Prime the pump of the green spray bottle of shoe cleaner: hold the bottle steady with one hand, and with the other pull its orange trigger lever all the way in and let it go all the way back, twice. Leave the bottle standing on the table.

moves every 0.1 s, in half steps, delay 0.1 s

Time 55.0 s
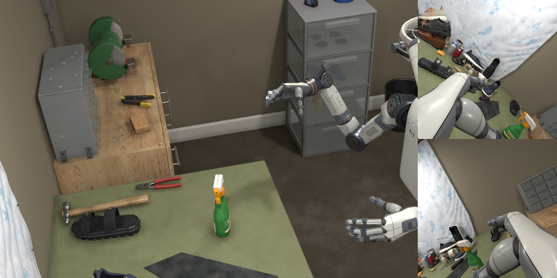C535 R541762670467524409409465524096t515488623i521606624m504606625r487607622l472604602e614815689 L576754523426520564565500576096t515512623i521394624m504394625r487393622l472396602e641812522

hold
Lm500502500
Li498500500m500519499r500511501l500502501
Li496500500m500544485r500542494l502524507
Li495500500m501555462r502563467l506554496
Lm502540457r503550448l507561468
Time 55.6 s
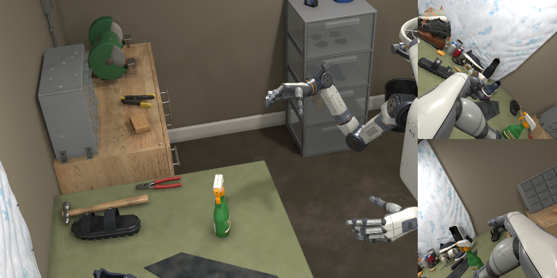C535 R541762670467524409409465524096t515488623i521606624m504606625r487607622l472604602e614815689 L576754523426520564565500576086t515512623i518395624m504428617r487424620l473411608e641812522

Li498500500m502517469l505538455
Lm501504488l501511465
Lm500501494l500500486
Rt500501500i500499500m500499500r500499500l500499500 Lm500500495r500500495l501500495
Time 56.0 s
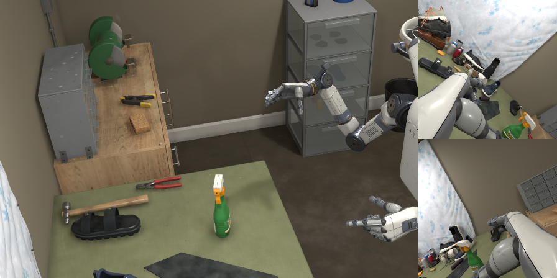C535 R541762670467524409409465524096t515488623i521606624m504606625r487607622l472604602e614815689 L576754523426520564565500576072t515512623i515395624m506456579r490460571l478462564e641812522

R492508491501500498500t500505501i500495501m500495500r500495500l500497502 L486498499501496498500l501499497
R476522478503502497500i500493501 L461496497502492494500r500500498l501500498
R459538465503502493500t500507501i500493501m500495500r500495500 L435496507505488491500r500500499l500499499
R446552452505502491500m500495500r500495500l500497501 L417494523507482488500
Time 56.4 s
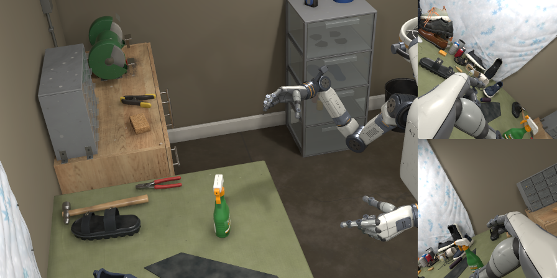C535 R538765667467526409409466524093t515493624i521599625m504602625r488602622l472602604e614816688 L570754522424521561562497578072t515512623i515394624m506456574r490460567l479462560e640810520

R438558446505504491500t500505501m500499500l500496502 L414494544507480485500e446460485
R436558446506506489500t500513502i500494501m500497501 L422498563506480487500e433460497
R436560446506504489500t500505501i500498500m500499500 L432504579507480488500e425464514
R437560447506504489500t500509501i500496501m500496500 L444508589508480486500
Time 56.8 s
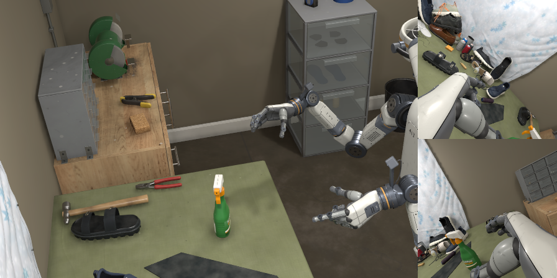C535 R524778655467533411407472525078t515503626i521594626m504598626r488598622l472598606e611818682 L552754533418527551549488586072t515512623i515394624m506456574r490460566l479461560e629802517

R436558446506506489500t500511500i500495501m500496500e474502462 L458514594507478485500
R434560445506506489500t500492498i500503499m500500499e471500456 L470522599507478485500
R445552451505504491500m500501500e475496464 L478522588506480487500
R460538463503504493500m500502500e482496475 L486518566504484488500e454470535
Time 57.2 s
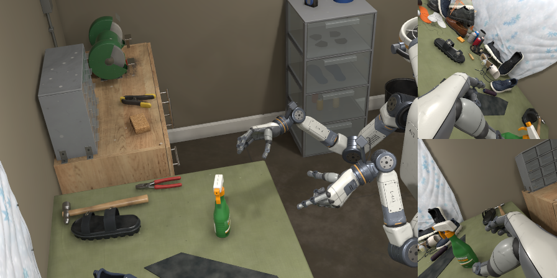C535 R511792643468539414406479526074t515505625i521593626m504596625r488597622l472598606e606818674 L543758553414534539533479592072t515512623i515394624m506456574r490460566l479461560e611795526

R467528471504504495500e483496479 L487514554505490491500e473436486
R470528473504502495500i500501500e483494479 L486514550505490491500e485398455
R464532468503502493500 L476518550506484487500e477382474
R452546451505504491500 L456522562508480481500e458384523
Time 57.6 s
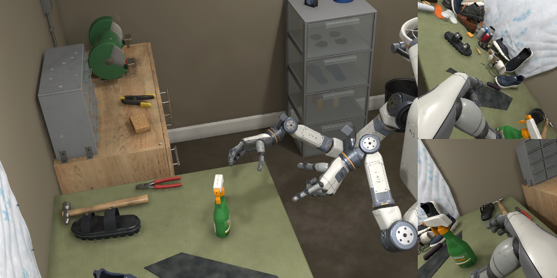C535 R503799637468543415405482527085t515497624i521597625m504597625r488597622l472598606e602817669 L539761565413538530521474594072t515512623i515394624m506456574r490460566l479461560e603781526

R445552443505504491500e469482478 L442522569508478481500e448412561
R450546444505504491500e469478488 L441520561507478485500e454452576
R461536453505504494500e472478490 L446520549506484487500e464478574
R471526459504504495500e478482492 L455520533506488487500
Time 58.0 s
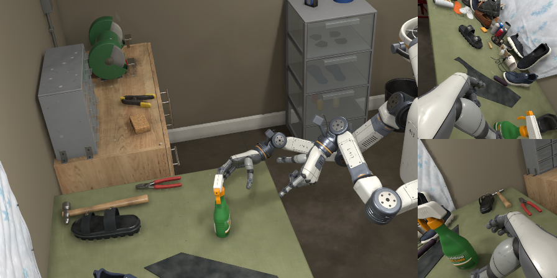C535 R492809625470548418405488528085t515497624i521597625m504597625r488597622l472598606e595813664 L527766578414547517501468595072t515512623i515394624m506456574r490460566l479461560e594763536

R481516472501502496500e484486497 L469516519505492491500
R493506489501502498500 L485508509
R500500497
hold
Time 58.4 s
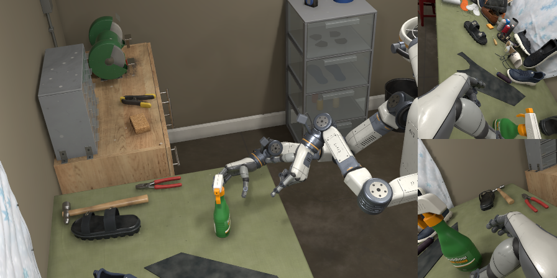C535 R489812620469550419405489529085t515497624i521597625m504597625r488597622l472598606e592810663 L522768581415551514495466594072t515512623i515394624m506456574r490460566l479461560e590761545

R500500500
R498504493t500507500i500495500m500495500r500495500l500498501
R494510475e494494498
R491516454t500506500i500495500m500495500r500495500e488488493
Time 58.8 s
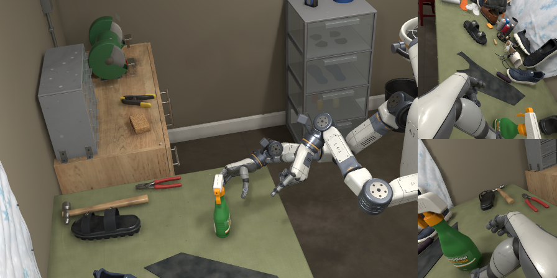C535 R489813619469550419405489529079t515500624i521594625m504594625r488595622l472597606e592810663 L522768581415551514495466594072t515512623i515394624m506456574r490460566l479461560e590762545

R483522438t500506500i500495500m500495500r500495500l501496501e481482482
R479526430498502499500t500506500i500495500m500495500r500495500l501496502e474476474
R480524435t500506500i500495500m500495500r500495500e473472473
R482518449t500505500i500495500m500495500r500495500l500491501e476472473
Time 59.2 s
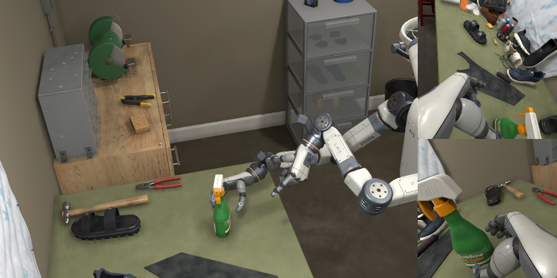C535 R485818605469550419405490530065t515508624i521588625m504588625r488588622l473592608e588806660 L522768581415551514495466594072t515512623i515394624m506456574r490460566l479461560e590762545

R484514459t500505500i500495500m500495500r500495500l500492501
R490510474t500504500i500495500m500495500r500495500l500494500
Rt500504500i500495500m500495500r500495500l500495500
Rt500504500i500495500m500495500r500495500l500494500
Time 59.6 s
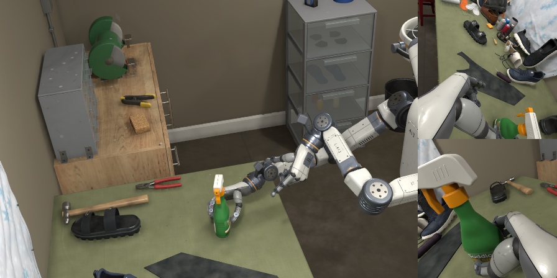C535 R482820598469549419405489530053t515513624i521582625m504582625r488582622l473583609e584801654 L522768581415551514495466594072t515512623i515394624m506456574r490460566l479461560e590762545

R500500500t500504500i500499500m500499500r500495500l500494500
Rt500503500i500501500m500501500r499500500l500494500
Rt500505500i500497500m500498500r500499500l500498500
Rt501518497i500489499m500493499r500497500
Rt502530492i500482497m500490497r501495499
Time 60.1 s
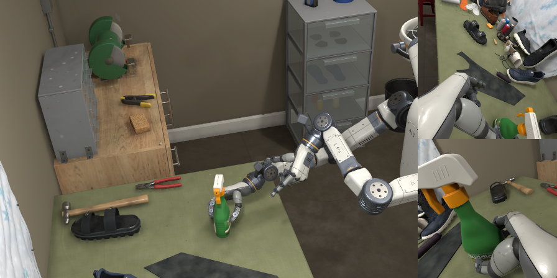C535 R482820598469550419405489530048t515516624i521580625m504580626r487580622l473576609e584801654 L522768581415551514495466594072t515512623i515394624m506456574r490460566l479461560e590762545

Rt503534490i499481496m500489497r500495499
Rt503535489i499480496m500488497r500494499l500498500
hold
hold
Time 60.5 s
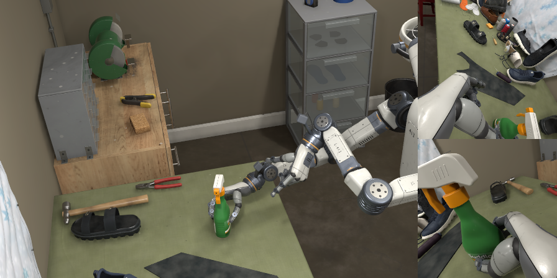C535 R482820598469550419405489530045t516518624i521578625m504579625r487579621l473575609e584801654 L522768581415551514495466594072t515512623i515394624m506456574r490460566l479461560e590762545

hold
Rl500498500
hold
R500494500
R500482500500496500500e493490512
R504464498500492500500e490486522
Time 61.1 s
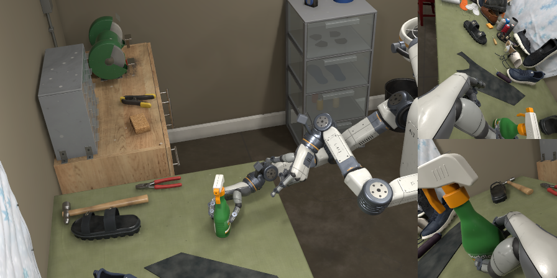C535 R482820598469550419405489530045t516518624i521578625m504579625r487579621l472574609e584801654 L522768581415551514495466594072t515512623i515394624m506456574r490460566l479461560e590762545

R512440494499490502500
R534436486500488500500
R563452476500484500500
R581474470500482500500
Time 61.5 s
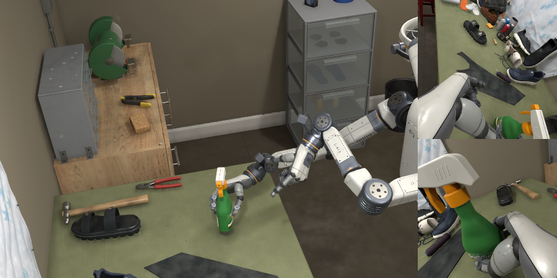C535 R486811596475550417403490523045t516518624i520578625m503579625r487578621l472574609e583800659 L522768581415551514495466594072t515512623i515394624m506456574r490460566l479461560e590762545

R579490468499484502500
R567496474499488502500t501535489i500480496m501489498l501499500
R551500482
R534498486
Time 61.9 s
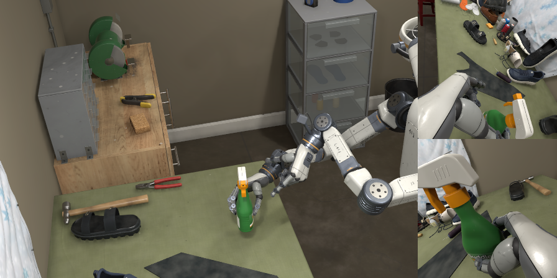C535 R503808590484550415401489513045t516518624i520578625m504578625r487578621l472574609e589806664 L522768581415551514495466594072t515512623i515394624m506456574r490460566l479461560e590762545

R516498493
hold
hold
hold
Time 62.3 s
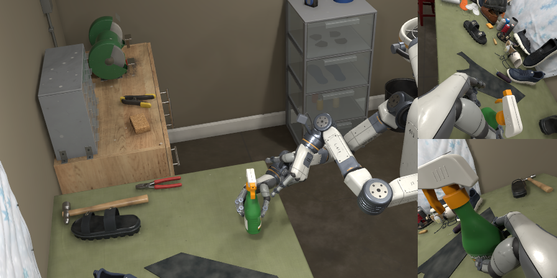C535 R507808588484550415401489512045t515518624i520578625m504578625r487578621l472574609e591809664 L522768581415551514495466594072t515512623i515394624m506456574r490460566l479461560e590762545

L489512504499502502500
L478524508
L464532510500502503500
L456534511499502504500
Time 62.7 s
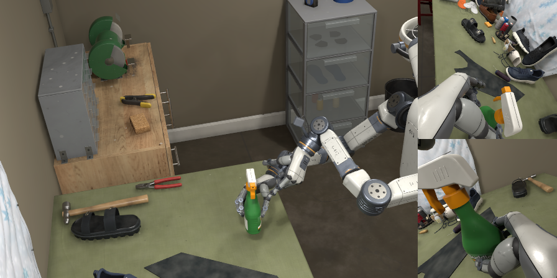C535 R507808588485550415401489512045t515518624i520578625m504578625r487578621l472574609e591809664 L518772582415551515496466594072t515512623i515394624m506456574r490460566l479461560e590763546

L457532509
L463524508
L471518507
L479512507
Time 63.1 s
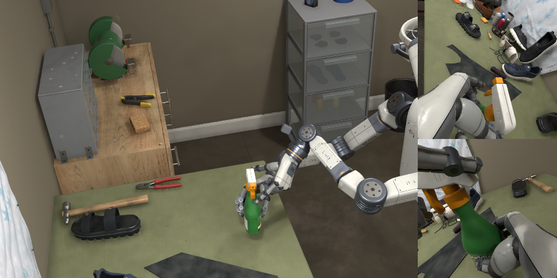C535 R507808588484550415401489512045t515518624i520578625m504578625r487578621l472574609e591809664 L509778584414550515498467594072t515512623i515394624m506456574r490460566l479461560e589766551

L490506502
hold
hold
hold
Li500504501
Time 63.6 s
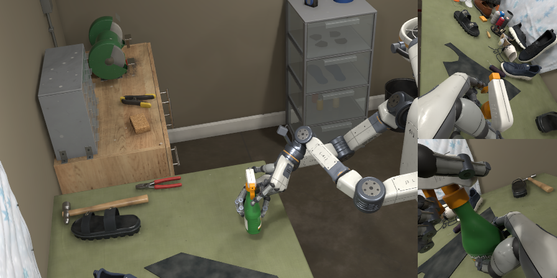C535 R507808588485550415401490512045t515518624i520578625m504578625r487578621l473574609e591809664 L507779584414549515498467594071t515512623i515397625m506456574r490460566l479461560e589766553

hold
Li500505501
Li500508501
hold
Li499505500
Rl499498500 Lt500492502i500505501l500500499
Lt500477505i500519502m500500498r500500498l500500498
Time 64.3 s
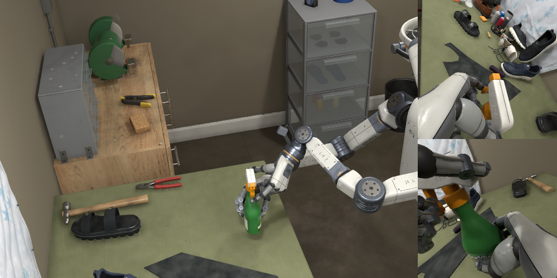C535 R507808588485550415401489512045t515518624i520578625m504578625r487578621l472574609e591809664 L507780584414549515498467594068t515513623i515405625m506456574r490460566l479461560e589766553

Lt501464504i502533499m500500497r500500497l501500497
Rl501500500 Lt501463503i502538497m500500497r500500497
L500500497500500500500t499465501i503534495m500500497r500500497l501500497
Lt498467500i504532494m500500497r500500497
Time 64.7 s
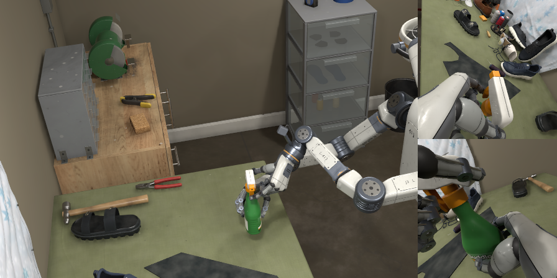C535 R507808587485550415401490512045t515518624i520578625m504578625r487578621l472574609e591809664 L507779585414549516498467594049t517500626i514415627m506456571r490460563l479461557e589766553

L500500497m500500497r500500497l500500498
Rt502535489l500498500 Lt497469500m500500497r500500497l500500498
Lt496469500m500500497r500500497l500500498
Lt497477501i503525497
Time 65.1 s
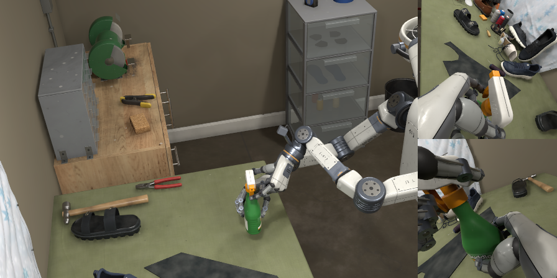C535 R507808587485550415401490512045t515518624i520578625m504578625r487578621l472574609e591809664 L507779585415549516498466594049t517499626i514415626m506456566r491461559l479461554e589766553

Lt499492501i501508500m500500501r500500501l500500501
Lt501501500i500499500m500500502
Lt501503500i500497501
Lt501502500i500499501
Lt500503499i500491498m500500503r500500502l500500502
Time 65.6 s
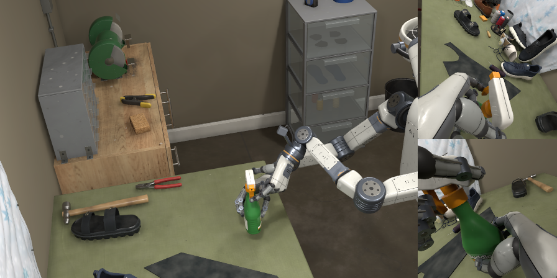C535 R507808588485550415401490512045t515518624i520578625m504578625r487578621l472574609e591809664 L507779584414549516498467594060t516506625i515406626m506456567r491461560l479461554e589766552

Lt499504499i500489497m500500505l500500504
Lt499504499i500489497m500500505r500500502
Lt499505499i500495499r500500502
Li500501500m500500502l500500502
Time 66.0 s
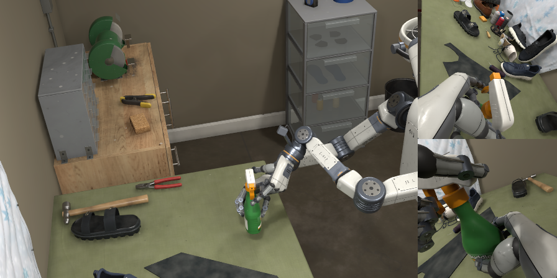C535 R507808588485550415401490512045t515518624i520578625m504578625r487578621l472574609e591809664 L507779584414549515498467594071t515511623i515394623m506456572r491461562l479461558e589766552

Lr500500502
Lt500499500
hold
Lr499499501
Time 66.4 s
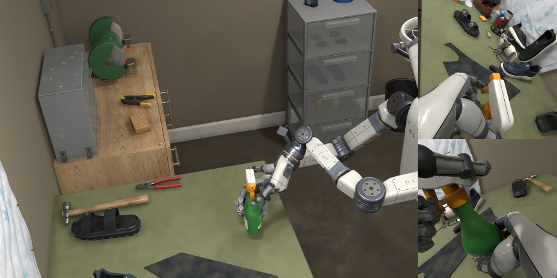C535 R507808588485550415401489512045t515518624i520578625m504578625r487578621l472574609e591809664 L507780584414549516498467594073t515514622i515395623m506456574r491461565l478461560e589766552

Lt500498501
Lr500499501
hold
hold
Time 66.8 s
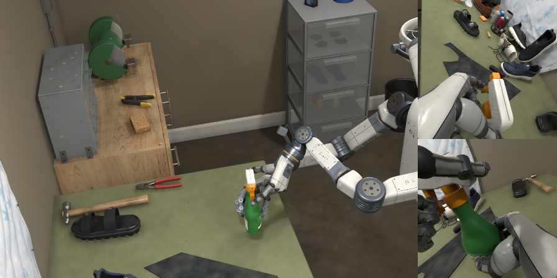C535 R507808588485550415401489512045t515518624i520578625m504578625r487578621l472574609e591809664 L507779584414549516498467594071t515512623i515395623m506456574r490460566l478461560e589766552

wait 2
Lt500495501i500512502
hold
Lt500497501
Lt500495501
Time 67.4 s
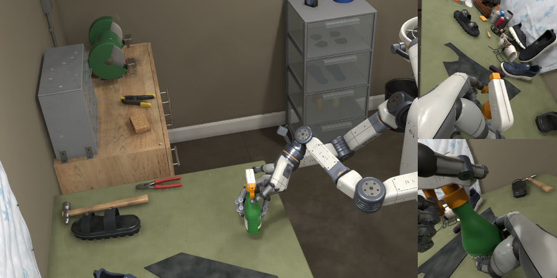C535 R507808588485550415401489512045t515518624i520578625m504578625r487578621l472574609e591809664 L507780584414549515498467594064t515509624i515404625m506456574r490460566l478461560e589766552

Lt501480503i501517501m500500498r500500498l501500498
Lt502465503i502531500m500500497r500500497
Lt502460500i503540497m500500497l501500497
Lt500465499m500500497r500500497
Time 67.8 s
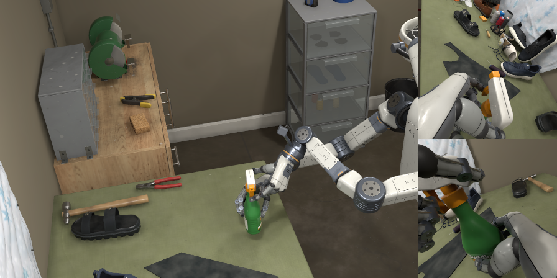C535 R507808587485550415401489512045t515518624i520578625m504578625r487578621l472574609e591809664 L507779585414549516498467594049t517499626i515413626m506456572r491460564l479461558e589766553

Lt497466496i503533494m500500497r500500497l501500497
Lt497468496m500500497
Lt497468497m500500497r499500497l500500498
Lt499478499i503521498m500500499r500500499
Lt500494501i501504501m500500501r500500501l500500501
Lt501501500i501498500m500500502
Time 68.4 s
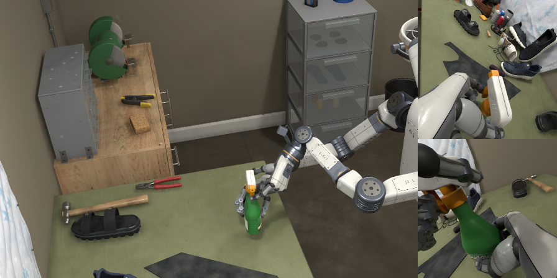C535 R507808587484550415401489512045t515518624i520578625m504578625r487578621l472574609e591809664 L507779585414549516498466594047t517497625i513415626m506456567r490460559l479461554e589766553

Rt501535489r501496500l500499500 Lt500502501i500496500
Lt501503500i500496500m500500501r500500501
Lt500507499i500489498m500500503r500500502l500500502
Lt500508498i501489497m500500504
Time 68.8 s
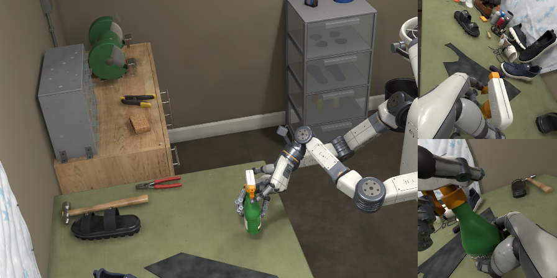C535 R507808588484550415401489512045t515518624i520578625m504578625r487578622l472574609e591809664 L507779584414549515498467594060t516505625i514403625m506456569r491460561l479461556e589766552

Lt500508497i502490497m500500504r500500502
Lt500505498i501497500r500500502l500500502
Lt500502499i500501501
Lt500499500m500500501r499500502l500500502
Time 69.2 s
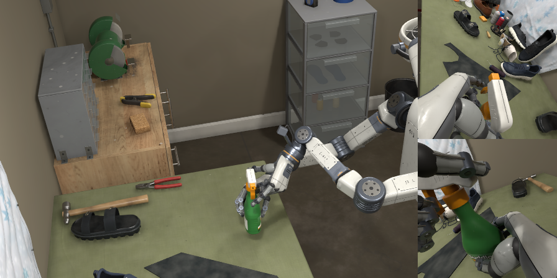C535 R507808588485550415401489512045t514518624i520578625m504578625r487579622l472574609e591809664 L507779584414549515498467594075t516514622i516392622m506456573r491460564l479461558e589766553

Lt500498501
hold
hold
hold
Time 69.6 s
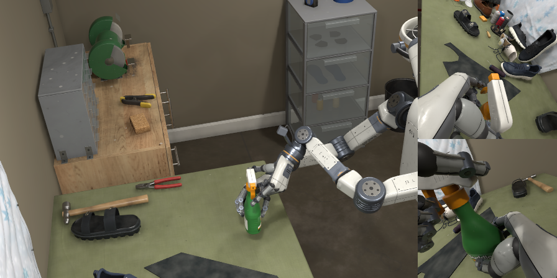C535 R507808588485550415401489512045t514518624i520578625m504578625r487579622l472574609e591809664 L507780584414549516498467594073t515513623i515394624m506456574r490460566l479461560e589766552

hold
hold
hold
hold
Lt499499500
hold
hold
hold
hold
Lt501500500
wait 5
Rt503535489r500495500l502499500
hold
hold
hold
hold
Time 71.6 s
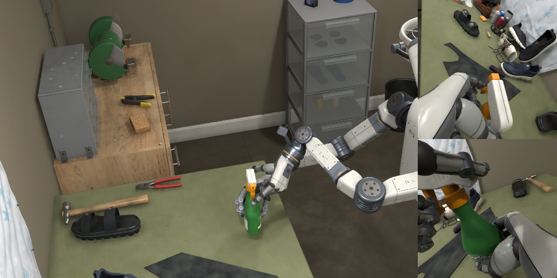C535 R507808588485550415401489512045t515518624i520578625m504578625r487579622l472574609e591809664 L507779584414549516498467594072t515512623i515394624m506456574r490460566l478461560e589766552

hold
hold
hold
Rl499499500
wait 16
Rt504535488r500494499l501498500
hold
hold
hold
hold
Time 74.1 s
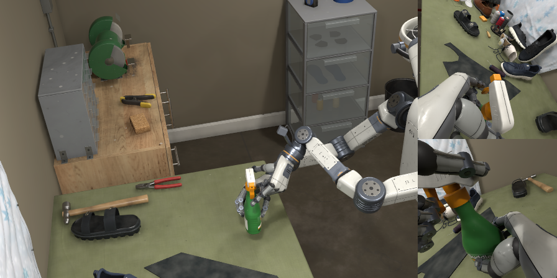C535 R507808588485550415401489512045t516518624i520578625m504578625r487578622l473574609e591809664 L507779584414549516498467594072t515512623i515394624m506456574r490460566l478461560e589766553

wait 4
L514492498e503490487
L528484494e505492478
L543472491e507496472
R499498502 L554468487e509494466
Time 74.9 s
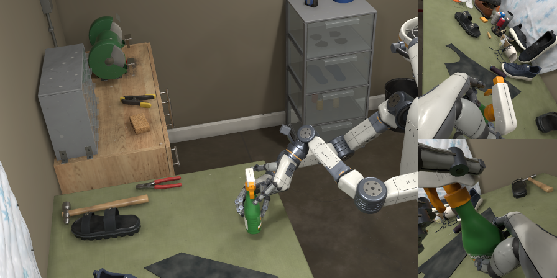C535 R507808588485550415401489512045t516518624i520578625m504578625r487578622l473574609e591809664 L510778584414549516498467594072t515512623i515394624m506456574r490460566l478461560e589765550

R488496506500502500500 L563462479e511490460
R474494510500506500500 L564460472e514490457
R458494517500508500500t502535489m501490498l500499500 L553464463e515488458
R444496525500512500500 L538474456e518486455
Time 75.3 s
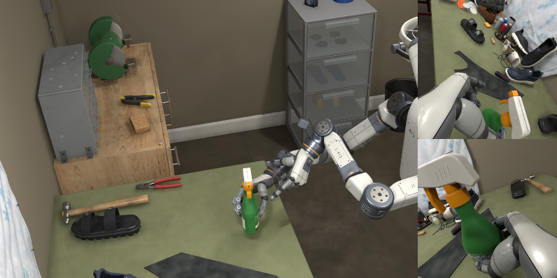C535 R504808589483550415401489514045t516518624i520578625m504578625r487578622l473574609e590808664 L523770579414549516498466594072t515512623i515394624m506456574r490460566l478461560e591764542

R432502530500514500500 L524484458e519486457
R427510531500516500500 L513490467
R436520526500516500500 L505494484
R455534518500514500500 L501498496
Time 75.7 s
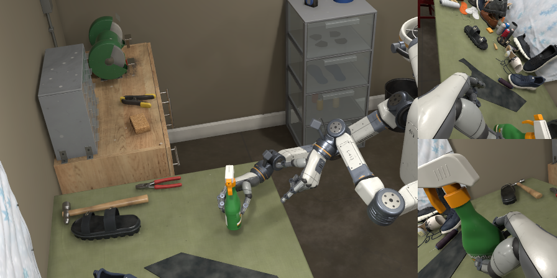C535 R490809595475550417403490523045t516518624i520578625m504578626r487578622l472574609e585802660 L529766571414549516498466594072t515512623i515394624m506456574r490460566l478461560e595761533

R473540512e492488488
R488536506500506500500e495494493
R495528503
R500520500
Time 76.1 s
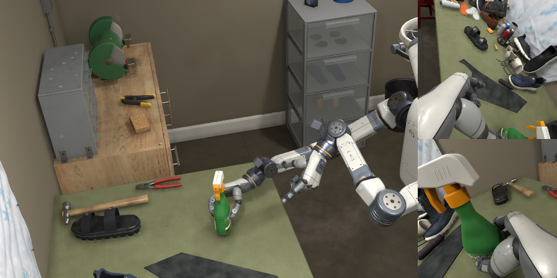C535 R482817598469550419405490530045t516518624i520578625m504578626r487578622l472574609e582799657 L529766570415549516498466594072t515512623i515394624m506456574r490460566l478461560e595761533

R500510500
R500506500
hold
Rt501535489i501481497m500490498
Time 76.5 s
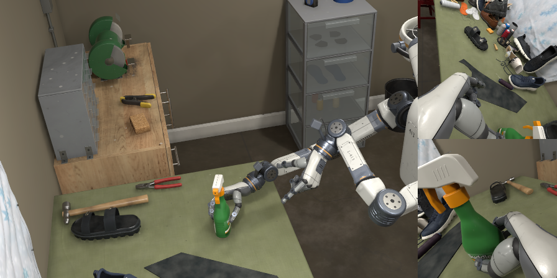C535 R482820598469550419405490530045t516518624i520578625m504578626r487578622l472574609e583799656 L529766570414549516498466594072t515512623i515394624m506456574r490460566l478461560e595761533

hold
hold
R502504501500500500500
hold
